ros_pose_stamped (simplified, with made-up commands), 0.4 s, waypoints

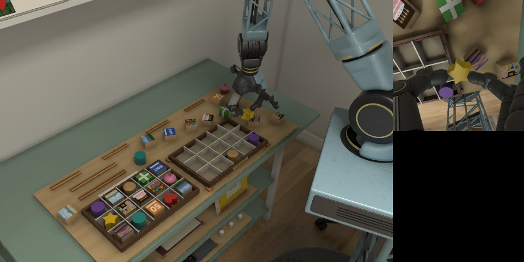R 468 -284 91, -3 -5 -100, -60 -80 5, 32, tips 0 -30 158, 30 113 166, 0 26 160, -30 112 167. Base. Camera 170 917 987, 30 -72 -63, -92 -40 2
pose: {position: {x: 0.4678, y: -0.2840, z: 0.0911}, orientation: {x: 0.948, y: -0.318, z: -0.006, w: 0.026}}
gripper: {position: 0.0323}
thumb: {thumb_x: 0.0000, thumb_y: -0.0298, thumb_z: 0.1578}
index: {index_x: 0.0303, index_y: 0.1130, index_z: 0.1662}
middle: {middle_x: 0.0000, middle_y: 0.0257, middle_z: 0.1598}
ring: {ring_x: -0.0303, ring_y: 0.1124, ring_z: 0.1668}
base: {forward: 0.0000, left: 0.0000, turn_left: 0.000}

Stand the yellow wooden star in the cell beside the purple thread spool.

pose: {position: {x: 0.4695, y: -0.2271, z: 0.0743}, orientation: {x: 0.944, y: -0.330, z: -0.005, w: 0.022}}
gripper: {position: 0.0291}
thumb: {thumb_x: 0.0000, thumb_y: -0.0288, thumb_z: 0.1570}
index: {index_x: 0.0303, index_y: 0.1148, index_z: 0.1653}
middle: {middle_x: 0.0000, middle_y: 0.0237, middle_z: 0.1598}
ring: {ring_x: -0.0303, ring_y: 0.1146, ring_z: 0.1650}
base: {forward: 0.0002, left: 0.0000, turn_left: 0.000}
